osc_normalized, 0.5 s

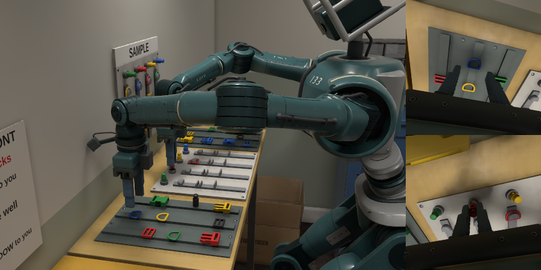R 513 42 43, 0 0 -100, 0 -100 0, 14. L 521 309 59, 0 0 -100, 0 -100 0, 49. Base. Camera 170 1119 503, 21 -92 -32, -98 -22 -1

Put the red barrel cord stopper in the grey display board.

[0.001, 0.002, -0.090, 0.000, 0.000, 0.083, 0.88, 0.003, -0.003, -0.231, 0.002, 0.002, 0.012, 0.12, 0.000, 0.000, 0.000]
